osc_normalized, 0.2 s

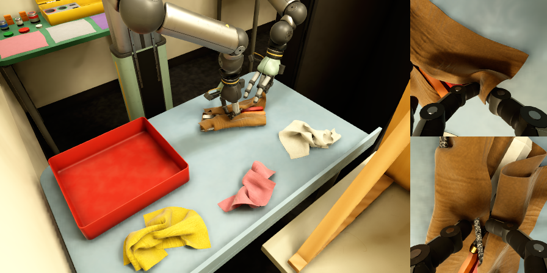R 373 105 35, -5 7 -100, -99 11 6, 14, tips 0 -17 145, 23 100 131, 0 15 146, -23 100 131. L 376 268 51, 6 -31 -95, -17 93 -31, 0, tips 0 11 146, 23 -78 145, 0 -5 148, -23 -78 145. Base. Camera 974 -440 714, -58 41 -70, 60 80 -2

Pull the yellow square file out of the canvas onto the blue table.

[-0.002, -0.002, 0.002, 0.000, 0.000, 0.000, 0.77, 0.000, 0.000, 0.000, 0.000, 0.000, 0.000, 0.000, 0.000, 0.000, 0.000, 0.000, 0.000, 0.000, 0.000, 0.000, 0.000, 0.000, 0.000, 1.00, 0.000, 0.000, 0.000, 0.000, 0.000, 0.000, 0.000, 0.000, 0.000, 0.000, 0.000, 0.000, 0.000, 0.000, 0.000]
